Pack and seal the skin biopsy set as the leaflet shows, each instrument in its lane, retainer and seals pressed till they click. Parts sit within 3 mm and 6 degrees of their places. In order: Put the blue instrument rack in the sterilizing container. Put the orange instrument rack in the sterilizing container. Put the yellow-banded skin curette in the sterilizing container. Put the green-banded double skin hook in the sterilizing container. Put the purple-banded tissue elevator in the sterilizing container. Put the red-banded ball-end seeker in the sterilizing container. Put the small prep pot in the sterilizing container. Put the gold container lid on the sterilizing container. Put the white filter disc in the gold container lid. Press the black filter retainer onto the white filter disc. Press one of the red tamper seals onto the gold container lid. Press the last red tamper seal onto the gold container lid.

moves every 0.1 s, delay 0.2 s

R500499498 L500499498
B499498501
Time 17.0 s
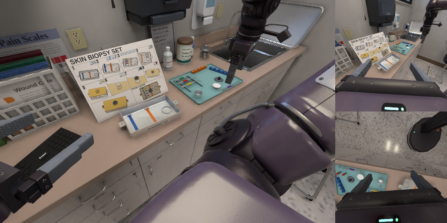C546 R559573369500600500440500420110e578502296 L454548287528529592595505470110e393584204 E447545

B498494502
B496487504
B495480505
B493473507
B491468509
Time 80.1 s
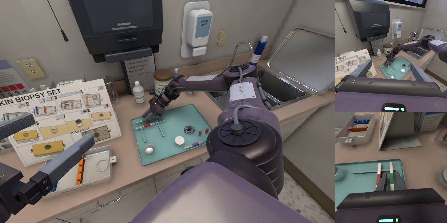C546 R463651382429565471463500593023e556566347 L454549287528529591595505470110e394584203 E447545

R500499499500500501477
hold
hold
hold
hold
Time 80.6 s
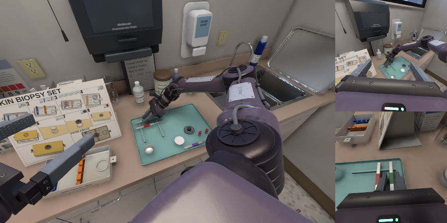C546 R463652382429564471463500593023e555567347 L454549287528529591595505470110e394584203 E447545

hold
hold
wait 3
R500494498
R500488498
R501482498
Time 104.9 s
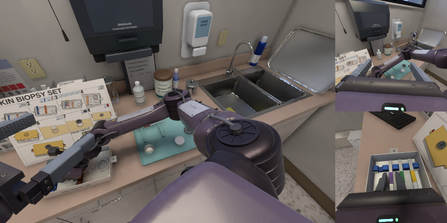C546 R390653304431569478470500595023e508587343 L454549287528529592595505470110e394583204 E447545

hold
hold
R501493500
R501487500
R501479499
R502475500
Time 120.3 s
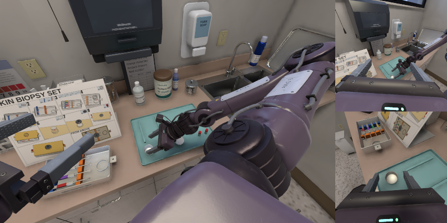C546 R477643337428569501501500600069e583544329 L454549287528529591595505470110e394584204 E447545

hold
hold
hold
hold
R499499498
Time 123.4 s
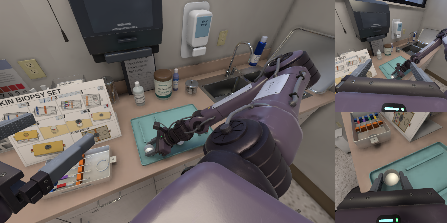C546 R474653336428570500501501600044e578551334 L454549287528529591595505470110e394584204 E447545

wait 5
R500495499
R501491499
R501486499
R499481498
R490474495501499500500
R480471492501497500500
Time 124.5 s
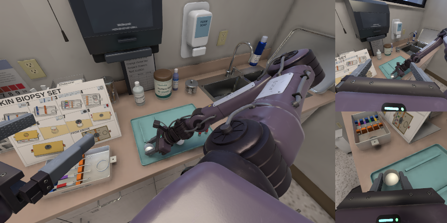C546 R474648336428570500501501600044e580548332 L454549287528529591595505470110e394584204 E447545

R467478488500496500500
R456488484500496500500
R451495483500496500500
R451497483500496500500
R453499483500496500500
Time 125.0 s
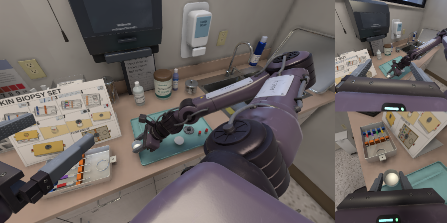C546 R457638331428570497495500600044e572556339 L454549287528529591595505470110e394584204 E447545

R455500483500496500500
R459502484500496500500e458524515
R463505486501496501500e461519511
R470509488
R477512490500498500500
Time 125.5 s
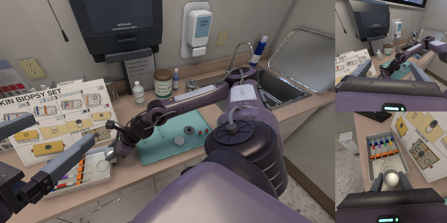C546 R432639322429570491487500599044e551570348 L454549287528529592595505470110e394584204 E447545

R487515494
R496516497500499500500
R500513498
R501510499500499500500
hold
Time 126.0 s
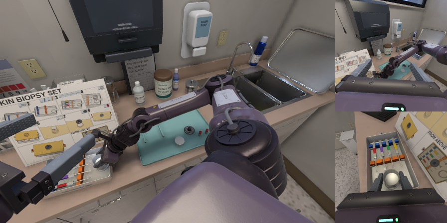C546 R424647319429570489485500599044e543577348 L454549287528529591595505470110e394584204 E447545

hold
hold
hold
R501499499
hold
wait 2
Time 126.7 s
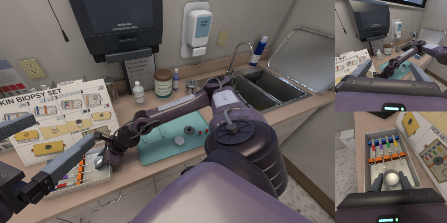C546 R424649319429570488484500599044e542577348 L454549287528529591595505470110e394584204 E447545

R500500498
R501501498500500501500
R501502498
R501502498500500501500
R501503498
R500504499
R500504499
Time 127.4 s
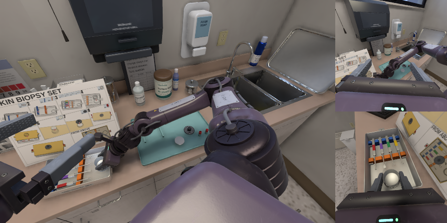C546 R424650319429569488484500599044e543578348 L454549287528529591595505470110e394584204 E447545

R500503499
R501503498
R501504498
R501503499
hold
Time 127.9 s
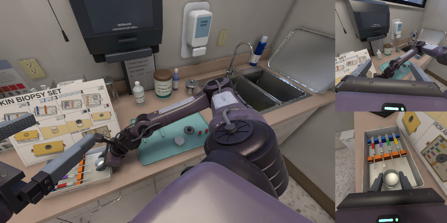C546 R424653319429569488484500599044e542579348 L454549287528529591595505470110e394584204 E447545

hold
R500499499
hold
hold
hold
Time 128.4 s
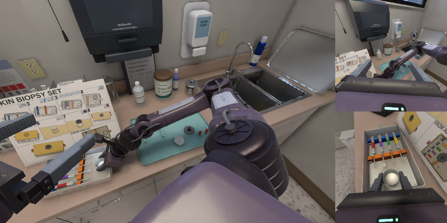C546 R424653319429569488484500599044e542579348 L454549287528529591595505470110e394584204 E447545

R501499499500500500510 L501499498
R501500499500500500506
hold
hold
R500499499
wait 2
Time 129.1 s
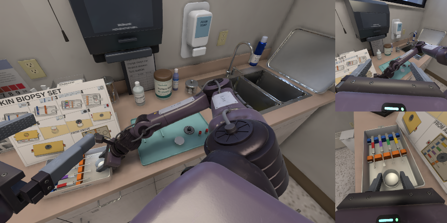C546 R424653319429569488484501599050e542579348 L454549287528529591595505470110e394584204 E447545

hold
E505500
E525500
E556501
E589502
E615502
E627502
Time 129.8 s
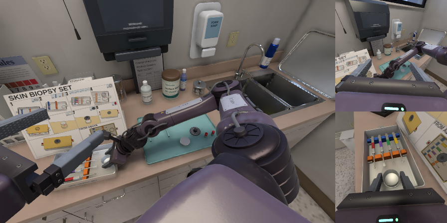C546 R437653328428569498498501600050e558579341 L463549293540529587590505457110e391584219 E456545

E624502
E605502
E572501
hold
hold
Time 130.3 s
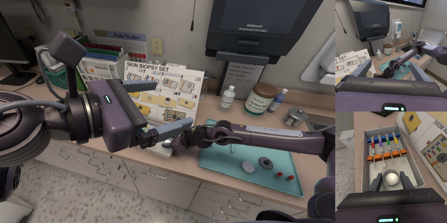C547 R507652346440569541557501582050e612578284 L506549302584529546547505412110e405584285 E492546

hold
hold
hold
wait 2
R500492499
R500484499
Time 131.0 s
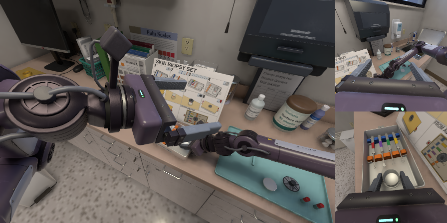C547 R517652345444569546564501577050e616578274 L513549301588529538539505408110e410584293 E497546

R499477498
R499473498
R499475499
R499478500
R499483499
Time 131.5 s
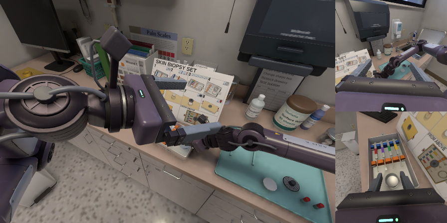C547 R517641345444569546564500577050e618574273 L513549301588529538539505408110e410584293 E497546

R499486499
hold
R499497499
hold
hold
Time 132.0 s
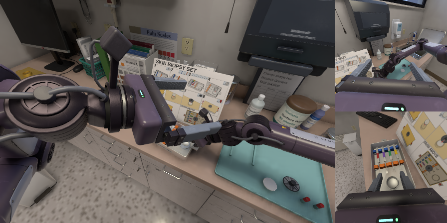C547 R517635345444569546564501577050e619572273 L513549301588529538539505408110e410584293 E497546

hold
B501503499
B502508498
B504513497
B506519496
B508524494
B509529492
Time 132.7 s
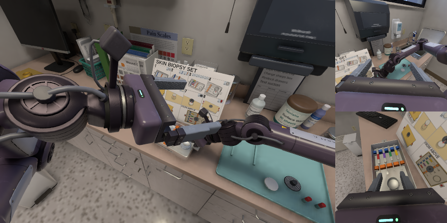C546 R516635345444569546564501577050e616572273 L512549301587529539539505408110e408584293 E497546

B510534491
B512539490
B514543489
B515547488
B516551487
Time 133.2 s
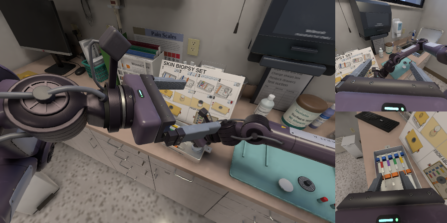C546 R517635345444569546564501577050e615572273 L512549301587529538539505408110e407584294 E497546

B517555487
B518558486
B519561485
B520563484
B521566483
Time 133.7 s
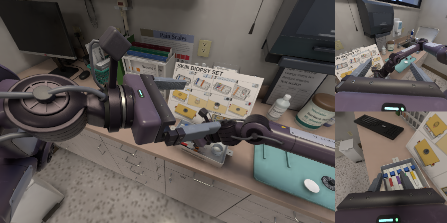C547 R517635345444569546564501577050e615572273 L513549301588529538539505408110e407584294 E497546

B522567483
B522568483
B522569482
B522569482
B522569483
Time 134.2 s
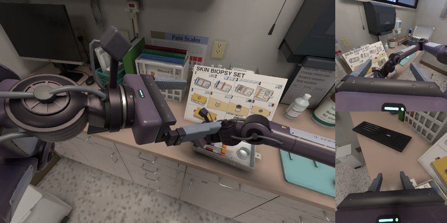C547 R517635345444569546564501577050e615572273 L513549301588529538539505408110e407584294 E497546

B522569483
B522568483
B521567483
B520565483
B520563484
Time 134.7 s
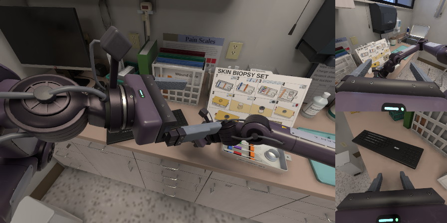C547 R517635345444569546564500577050e615572273 L513549301588529538539505408110e407584294 E497546

B520560485
B518557485
B517553486
B516550488
B514546489
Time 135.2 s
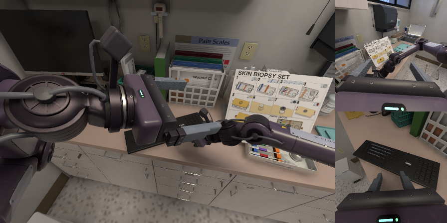C547 R517635344444569546564500577050e617572272 L513549301588529538539505408110e409584294 E497546

B513542489
B512538490
B510533492
B508528493
B507523494
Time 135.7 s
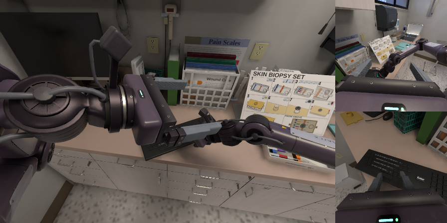C547 R517635344444569546564500577050e618572272 L513549301588529538539505408110e410584293 E497546

B506518495
B504512497
B502506499
hold
hold
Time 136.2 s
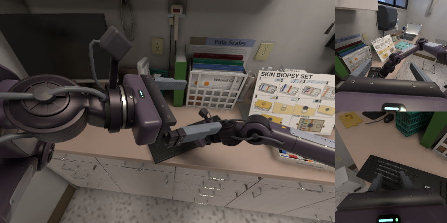C547 R517635344445569546564500577050e619572272 L513549301588529538539505408110e411584293 E497546

hold
hold
hold
hold
hold
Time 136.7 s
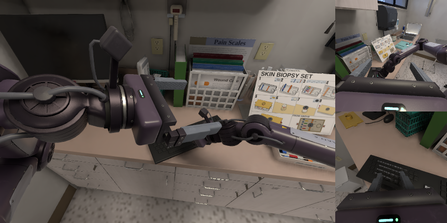C547 R517635345444569546564501577050e618572273 L513549301588529538539505408110e410584293 E497546

hold
hold
R508495498500502500500 L499504508500500500471e491506492
R518491497501505500500 L498510518e481510485
R528487495501509501500 L496515528500499500500e475510480
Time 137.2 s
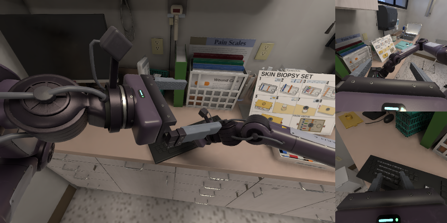C547 R518635344445569547565501576050e619572271 L513550303587530538539505408110e409584292 E497546

R536484494501512501500 L492518535500498500500e478514478
R543481494502514501500 L483522538500496501500
R545481494502515501500 L474526537499494501500
R544482494501515501500 L465526532499492502500
R540482494501515501500 L458526527499491502500
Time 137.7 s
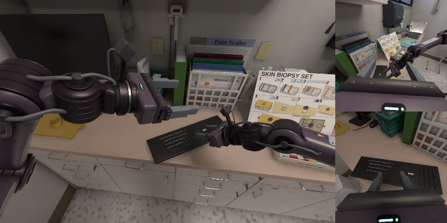C547 R539626342456567560581500559050e627561254 L506561322585531543544504410081e397592279 E497546

R535484495502513500500 L454525523499491502500e479511464
R531486495502510500500 L452524521498491502500e484511466
R527488496501508500500 L452523518498491502500e484507466
R522490497501507500500 L452523517498490502500e483502465
R517493497501505500500 L451522516498490502500e484499465
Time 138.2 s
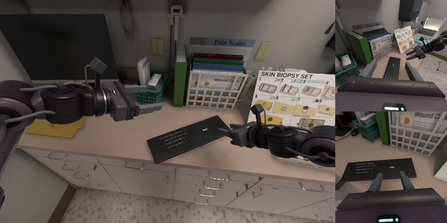C546 R559618340470565570592500539050e629550238 L481575335575536555558504419081e387597260 E497546

R513494497 L450522514498490502500e487498467
R507496498500501500500 L450522514498490502500e490498470
L450522514497490502500e493498474
R500500499 L450522514497489502500e495499478
L450522514497489502500e497499481
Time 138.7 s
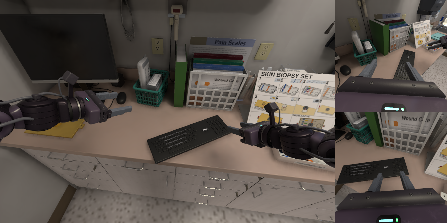C546 R565615340473564572594500535050e629547233 L454587344562541566572503431081e380596242 E497546

L450522514497490502500e497499484
L450522514498490502500e498499487
L450522513497489502500e499500490
L450522513497489502500
L450522514497489502500
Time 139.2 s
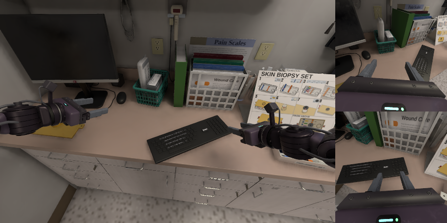C546 R565616340473564572594500535050e629547233 L426600352547547575584502446081e379596233 E497546

L450522513497489501500
L450522513497489501500
L451522513497490501500
L451521513497490501500e500500507
L450521513497490501500
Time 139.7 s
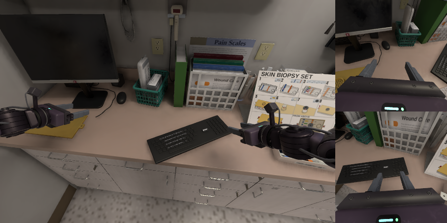C546 R565616340473564572594500535050e629547233 L398613360531552579593501463081e378594232 E497546

L451522512497490501500
R500499499 L451521512498490501500
L451522512497490501500
L451522512497491501500e503500521
L455521511498492500500
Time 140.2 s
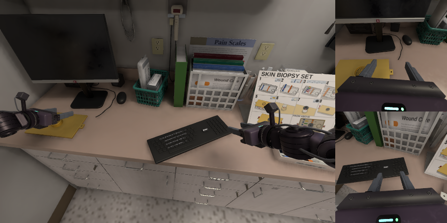C546 R565616340473564572594500535050e629547233 L371625367515557581598500481081e378593238 E497546

L460522510498492500500
L464520509498493501500
L470518508498494501500
L478518505499495500500
L484518503499496500500
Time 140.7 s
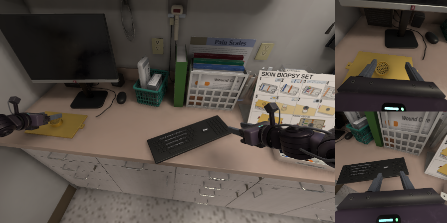C547 R565615339474564572594500535050e629547233 L349637373504561579600500494081e380592250 E497546

L491516501499497500500
L498512500
L501507498
hold
hold
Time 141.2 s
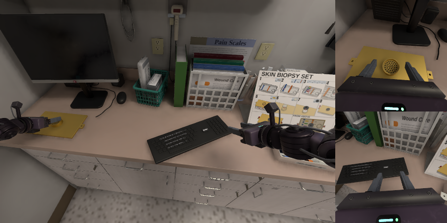C547 R565615339473564572594500535050e629547233 L344645374502562579600500498081e382592255 E497546

hold
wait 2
R502500499 L502498498
hold
R502500499
hold
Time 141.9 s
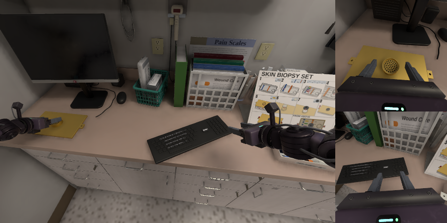C547 R565616340473564572594500535050e629547233 L344645373501562579600500499081e381592254 E497546

L501498499
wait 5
L501504501500499501500
L501509503
L502511503
R501500499 L501511503
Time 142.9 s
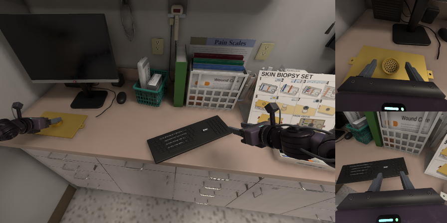C546 R565616340473564572594500535050e629547233 L344647374500562579600500499081e382593256 E497546

L500510503
L501509502
L501506501
L501504500
hold
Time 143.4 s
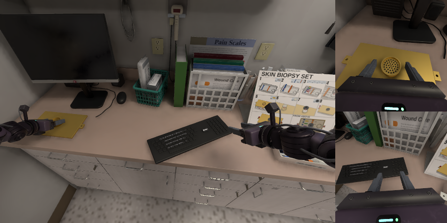C547 R565616340473564572594500535050e629547232 L344653376500562579600500499081e384593260 E497546

L501500499
L501499499500500500460
L501499499500500500460
L501499499501500500460
hold
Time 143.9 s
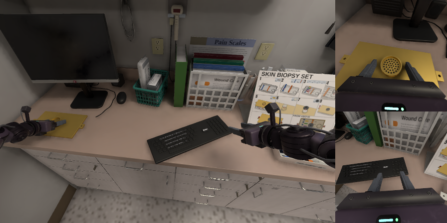C547 R565616340473564572594500535050e629547233 L344654377500562579600500499081e385593261 E497546

L501498498500500500500
L501498498500500500460
L501498498500500500460
L501498499500500500490
L501498499500500500490
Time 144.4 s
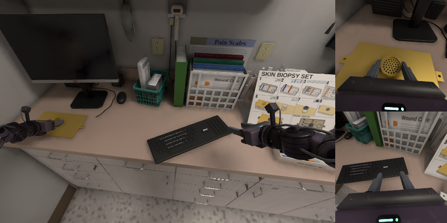C547 R565616340473564572594500535050e629547232 L344654376500562579600500499057e385593260 E497546

L501498499500500500490
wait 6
L501498498
hold
hold
L501490498
L502481498
L506469497
L514461495
L529464492501499500500
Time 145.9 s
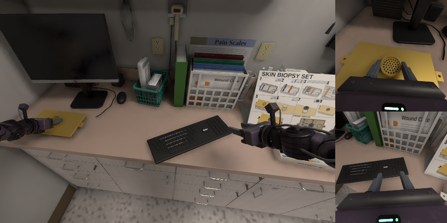C547 R565616339474564572594500535050e629547232 L345647376500562579600500499057e383592256 E497546

L543475490e497509473
L551484489e501512476
L552486489500500500500
L553489489
L553490489501500500500
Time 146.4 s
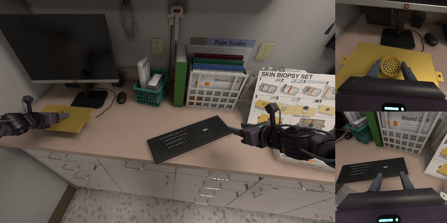C547 R565616340473564572594500535050e629547233 L367634372499562579600500501057e380596242 E497546

L553492489501500500500e506510491
L552493488e508512494
L552493488500499500500
L552493488
L553494489
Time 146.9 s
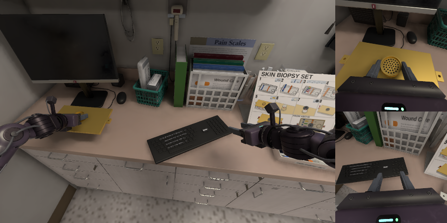C547 R565616340473564572594500535050e629547233 L396631366497562579600501503057e383601237 E497546

L552494489
L552493488500499499500e514515507
L552493488e517517509
L552493488e516515511
L552493488501500500500e515512513
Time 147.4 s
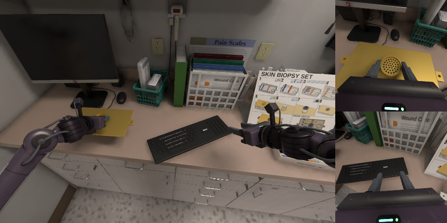C547 R565616340473564572594500535050e629547233 L425628360496562578600500504057e389608239 E497546

L552493488e514509515
L551493488
L551493488500500500500
L551494488
L551494488
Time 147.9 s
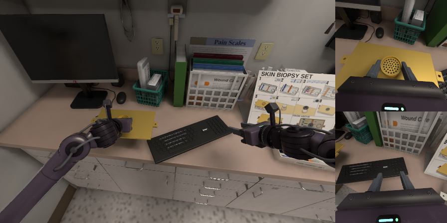C547 R565616340473564572594500535050e629547233 L453625355495562579600501505057e395611249 E497546

L549495489501500499500
L545496489
L540497490500500500500
L535498491
L531499492
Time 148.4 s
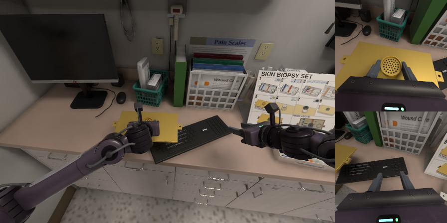C547 R565616340473564572594500535050e629547233 L479623350495561579600501506057e401606269 E497546

L524501493
L518503494500500500500
L509505496
L502507498
hold
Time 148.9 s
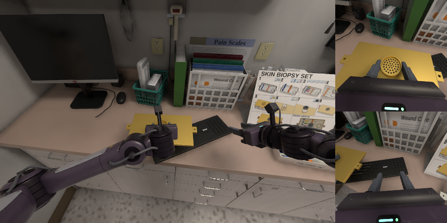C547 R565616339473564572594500535050e628547233 L491624347494562579600501506057e409604277 E497546

L499501498
L500499498500499499500
hold
L499498499
B500497499
